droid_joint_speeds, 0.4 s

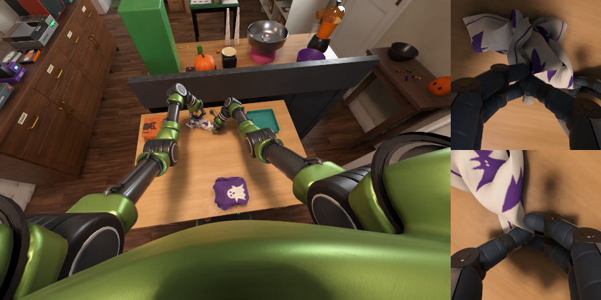R joints -8 40 35 43 -87 42, 674 -30 18, 24 23 -94, 67 -74 -1, 0, tips 0 -4 141, 12 6 144, -12 5 143. L joints -7 41 48 39 -79 102, 708 71 97, 0 0 -100, 15 -99 0, 0, tips 0 4 141, 12 -5 144, -12 -7 144. Torso joints 677. Base. Camera 97 -9 862, 43 -6 -90, -15 -99 0

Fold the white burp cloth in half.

[0.02, -0.14, 0.36, 0.02, -0.10, 0.14, 1.00, 0.000, 0.003, -0.003, 0.000, -0.004, -0.002, 0.000, -0.003, -0.001, 0.01, -0.06, 0.14, 0.00, -0.04, 0.02, 1.00, 0.000, 0.000, 0.000, 0.000, 0.000, 0.000, 0.000, 0.000, 0.000, 0.000, 0.000, 0.000, 0.000]
